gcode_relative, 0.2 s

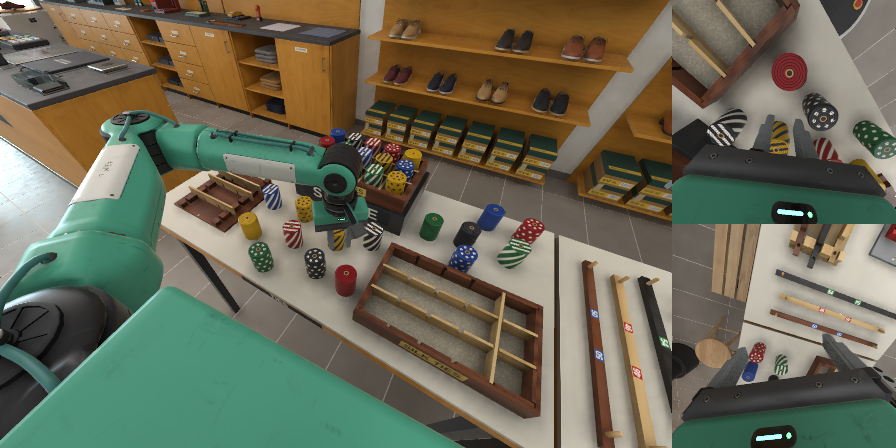R 704 -422 262, 0 1 -100, -92 -40 0, 110. L 458 184 101, 0 -1 -100, -56 83 -1, 28. Base. Camera 128 34 566, 61 29 -74, 43 -90 0

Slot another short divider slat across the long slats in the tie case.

T1 G91 G1 X-0.2 Y0.5 Z0.3
T2 G91 G1 X3.5 Y56.1 Z-0.4 A-0.2 B0.0 C5.5 S28.4
